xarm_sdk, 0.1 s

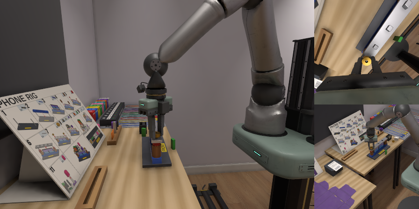R 501 101 917, 0 0 -100, -78 -62 0, 27. Base. Camera 548 654 1129, -9 -98 -20, -100 9 -1
arm.set_servo_cartesian([500.7, 101.2, 916.9, -180.0, 0.1, -51.6])
arm.set_gripper_position(206)
base.move(0.0, 0.0, 0.0)

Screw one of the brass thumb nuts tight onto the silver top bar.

arm.set_servo_cartesian([500.8, 101.2, 915.9, -180.5, 0.1, -78.6])
arm.set_gripper_position(11)
base.move(0.0, 0.1, 0.0)
